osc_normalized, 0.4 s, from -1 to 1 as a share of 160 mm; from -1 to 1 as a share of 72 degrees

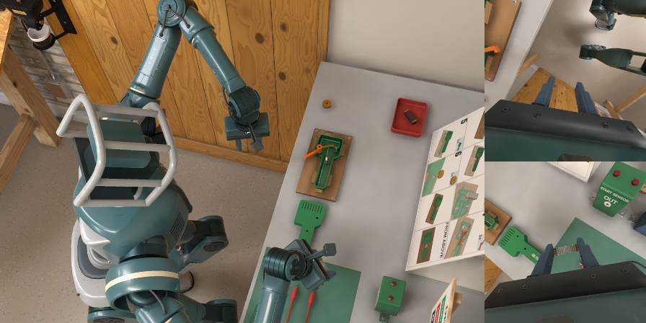R 468 -203 90, 52 18 -84, 34 -94 0, 45. L 339 161 88, -2 0 -100, -100 6 2, 40. Base. Camera 318 -674 1532, 0 48 -88, 99 -14 -8

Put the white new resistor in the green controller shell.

[0.000, 0.009, -0.001, 0.000, 0.000, 0.000, 0.37, 0.004, 0.004, 0.000, 0.000, 0.000, 0.000, 0.20, 0.002, 0.003, 0.001]
